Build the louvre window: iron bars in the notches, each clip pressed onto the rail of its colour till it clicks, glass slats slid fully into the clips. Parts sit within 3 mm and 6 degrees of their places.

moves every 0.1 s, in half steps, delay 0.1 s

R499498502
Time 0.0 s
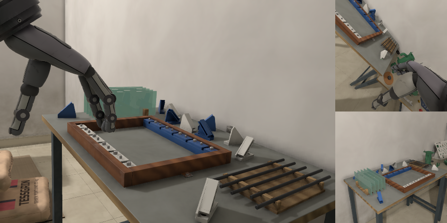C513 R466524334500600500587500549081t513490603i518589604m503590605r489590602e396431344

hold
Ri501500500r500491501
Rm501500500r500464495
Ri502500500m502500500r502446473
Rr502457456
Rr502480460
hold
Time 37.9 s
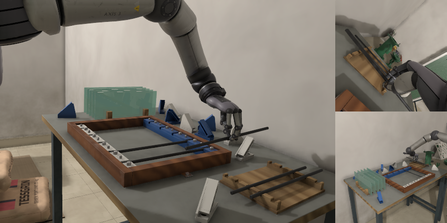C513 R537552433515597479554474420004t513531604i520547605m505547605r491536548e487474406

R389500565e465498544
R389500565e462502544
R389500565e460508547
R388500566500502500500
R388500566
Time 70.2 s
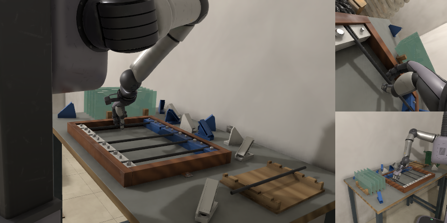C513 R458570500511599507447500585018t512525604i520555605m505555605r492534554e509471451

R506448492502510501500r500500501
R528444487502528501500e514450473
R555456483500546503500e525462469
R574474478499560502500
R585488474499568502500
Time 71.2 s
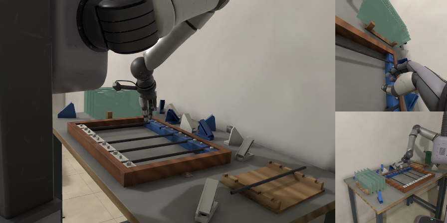C513 R484559490510599499518499598018t512525604i520555606m505555605r492534555e521463439

R599494457500572503500
R600496452502572501500
R602494446502572501500
R603496442502572501500
R606496436502572501500
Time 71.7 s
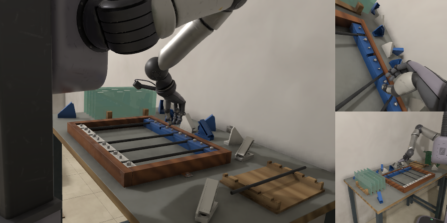C513 R507558480506600496568499574018t512525604i520555606m505555605r492534555e529463430

R608496433502572501500
R605494430502572501500
R600494424502572501500
R595494417501572498500
R589496412501570498500
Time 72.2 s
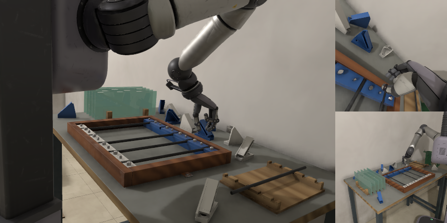C513 R530557464501600495596500526018t512525604i520555606m505555605r492534555e538463415

R584496409501570498500e526510420
R578496403503572500500e523514414
R573496397503572500500e519518410
R568494393501572498500e514518403
R564494389501572498500
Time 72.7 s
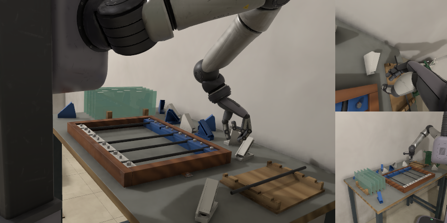C513 R549557442499600497596500472018t512525604i520555606m505555605r492534555e543465396

R560494387501570498500
R554498392501566498500
R548500402501560498500e493542410
R540506419501552498500e492544427
R531512435500542497500e493540445
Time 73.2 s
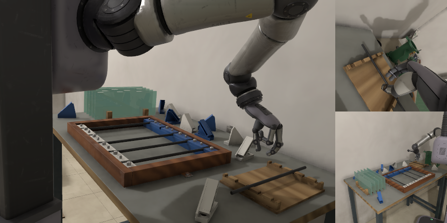C513 R562556417499600500567501425018t512525604i520555606m505555605r492534555e543474370

R521518455500528497500
R512518476
R503514490500506500500
hold
R499502502
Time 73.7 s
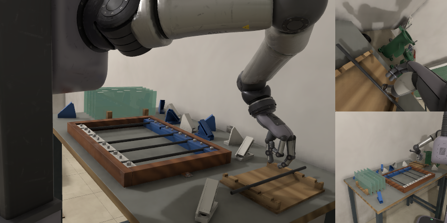C513 R565560411499600500556501417018t512525604i520555606m505555605r492534555e542478366

R499500502
hold
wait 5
R497498503
hold
hold
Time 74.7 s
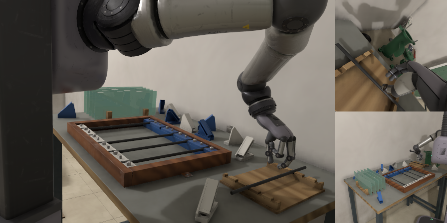C513 R565560411499600500556501417018t512525604i520555606m505555605r492534555e542478367

hold
hold
R500518503498500499500
R499536504
R498548506
R498546506
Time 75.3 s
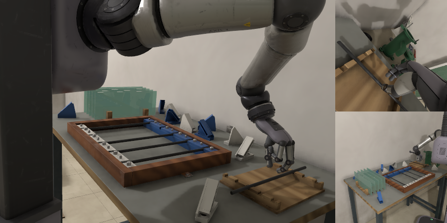C513 R565565411500600499556500417018t512525604i520555606m505555605r492534555e544477372

R496536505501500498500
R496526502
hold
hold
hold
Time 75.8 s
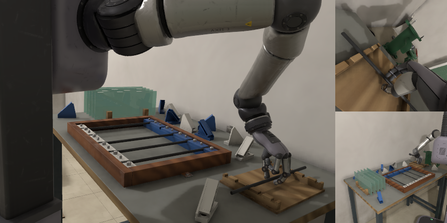C513 R565571412500600500556500417018t512525604i520555606m505555605r492534555e545477376

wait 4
Rt500504500i500494500m501495500
hold
Rt500504500i500494500m500495500
Rt500504500i500493499m500495500
Rt500504500i500496500m500495500
R499498502t500504500i500499499m500500499
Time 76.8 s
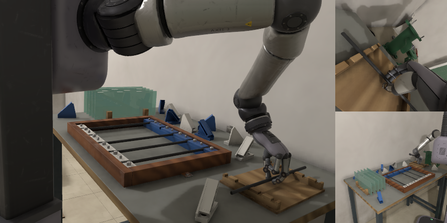C513 R565571412500600500556500417006t512530604i520548606m505549606r492534555e545477376

Rt500501499i499497499m500498499
Rt501505498i499495498m499496498r500500499
Rt501506497i499494498r500500497
hold
R499490502
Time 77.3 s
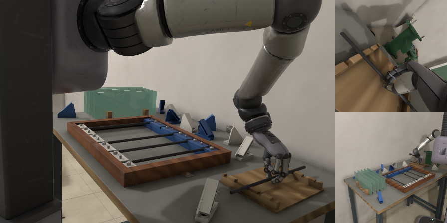C513 R565571412500600500556500417004t512530604i520546605m505547605r492534554e545477376

R499476502i499496499m500497499r500500498
R497470500r500500498
hold
R498488499t501506499r500500498
hold
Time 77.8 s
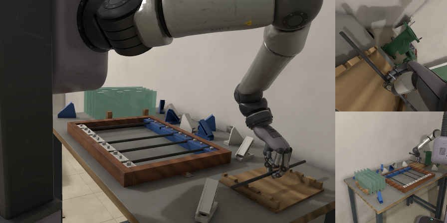C513 R565567412500600500556500417004t512530604i520546606m505547605r492534551e544476374

hold
Rt501507498r500501499
R499484502e497504487
R497460503e493504474
R491436518500488500500e490492471
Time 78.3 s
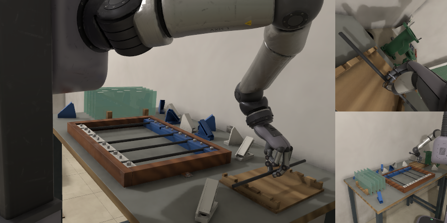C513 R565565412500600500556500417004t512530604i520546606m505547605r492535549e543477372

R480422543500470500500r500501499e492476491
R471430571500452500500e497460523
R464454592500438500500e501454552
R460480604500430500500e503458572
R456494609500428500500e503466579
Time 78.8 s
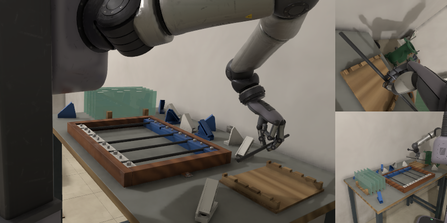C513 R561553423500600500575500434004t512530604i520546606m505547605r492536548e543471374

R455498607500426500500e501474575
R449500605500426500500e498478570
R444500601500426500500
R439500598502428501500
R435500594502428501500
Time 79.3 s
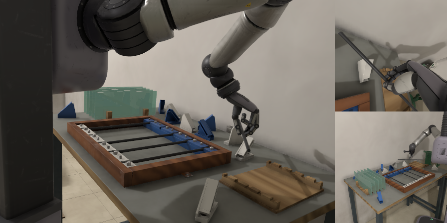C513 R552552446501600499599499484004t512530604i520546606m505547605r492536548e543464391

R427500590502426501500
R421500585502426501500
R415500583500426500500e489494552
R412498578500428500500
R407500574500428500500
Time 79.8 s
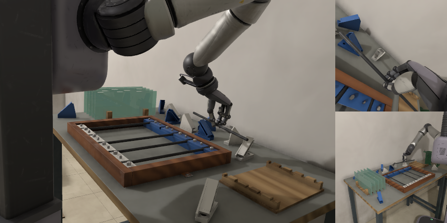C513 R536553466500600500592500540004t512530604i520546606m505547605r492536548e540461405

R405500567502428501500
R404500559502426501500
R403498547502426501500
R402500539500426500500
R399500529500428500500
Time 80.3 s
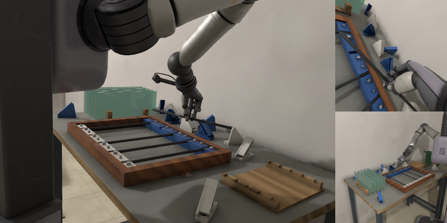C513 R515553481500600500556500583004t512530604i520546606m505547605r492536548e536460415

R400500522500428500500
R397500512502428501500
R397500504502428501500
R397500497500428500500
R400500494500428500500
